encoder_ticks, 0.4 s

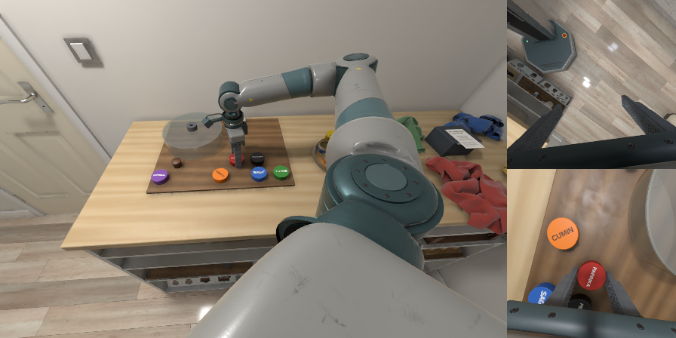R joints 84 72 -96 115 -97 80 -11, 494 -433 26, -1 0 -100, 81 -58 0, 56. L joints -1 115 14 130 117 -83 41, 379 423 272, 0 0 -100, 0 100 0, 128. Torso joints 732. Base. Head -51 49. Camera 103 -61 575, 42 -51 -75, -77 -64 0
3004,2869,956,3358,949,2963,1924,56,2038,3358,2206,3524,3383,1101,2520,128,732,0,0,2048,1473,2601

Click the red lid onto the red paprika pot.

3035,2950,984,3416,980,3011,1895,46,2040,3358,2206,3526,3384,1100,2521,128,732,0,0,2048,1474,2601
